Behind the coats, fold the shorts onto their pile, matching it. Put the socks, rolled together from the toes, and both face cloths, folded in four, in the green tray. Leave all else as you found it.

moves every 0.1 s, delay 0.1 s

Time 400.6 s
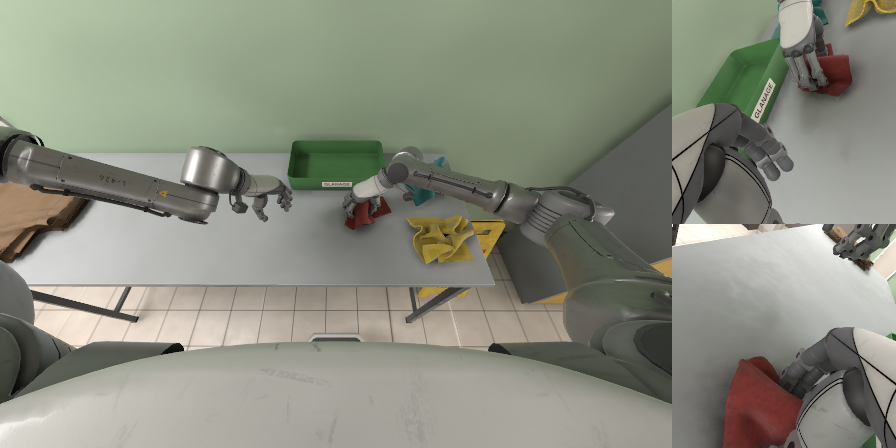C557 R523659365500600500400500492040t515525633i525580635m506582635r489580632e611592312 L457633346494600494430491429050t513482634i525416635m507416635r488416632e369538304 E500557

R503499500t500507499i500494499m500496500r500496500
R503500499t499504499m500496500r500496500
R504500499t499500500r500496500
R504499499t499498501i500499500
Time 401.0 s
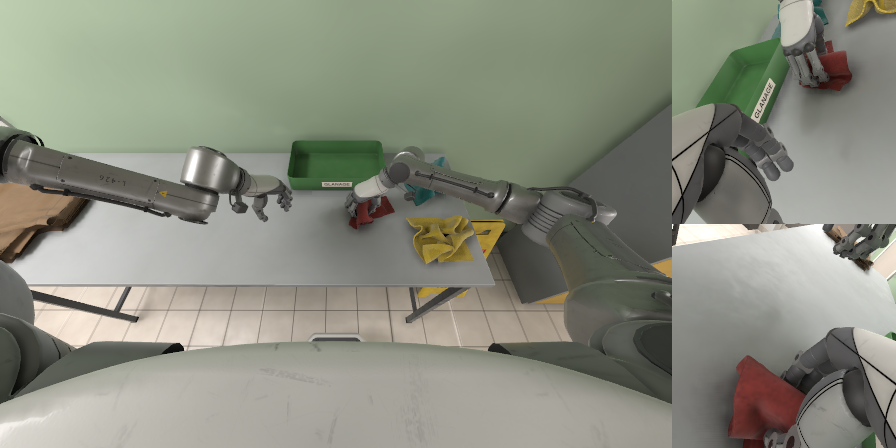C557 R524659365500600500400500492026t516533632i525574634m506576634r489575632e612592312 L457633346494600494430491429050t513482634i525416635m507416635r488416632e369538304 E500557

R503499500t499496502i500500501m500499501r500497500
R502499499i500501501
Rr500498500
Ri500499500m500499500r500497500
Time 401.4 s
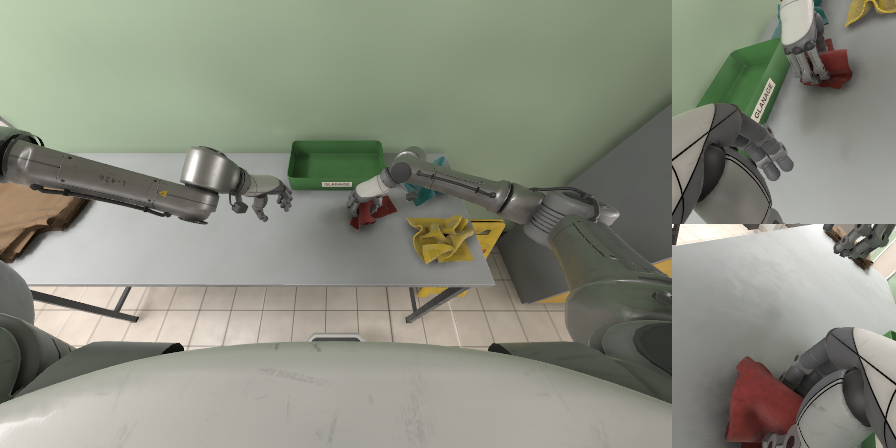C557 R525659365500600500400500492030t515529634i525575635m506575635r489572632e613592311 L457633346494600494430491429050t513482634i525416635m507416635r488416632e369538304 E500557

hold
Rt500499500m500499500
hold
Rt500501500i500499500m500499500
R501500499t500506499i500497500m500498500
R502500499t501511498i500495499m500497499
R503500499t501511497i499494499m500496499r500499499
